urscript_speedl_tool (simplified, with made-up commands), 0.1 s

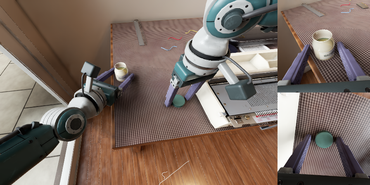R 118 286 169, 0 100 0, -95 0 -32, 58. L -58 284 269, 35 35 87, 93 0 -37, 61. Camera 298, 0 83 56, 100 0 0

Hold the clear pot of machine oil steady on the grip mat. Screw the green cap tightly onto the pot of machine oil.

right: speedl(in_tool([0.000, 0.000, 0.000, 0.00, 0.00, 0.00]), a=5)
right: rq_move(198)
left: speedl(in_tool([-0.001, -0.006, -0.002, 0.01, -0.07, 0.02]), a=5)
left: rq_move(187)
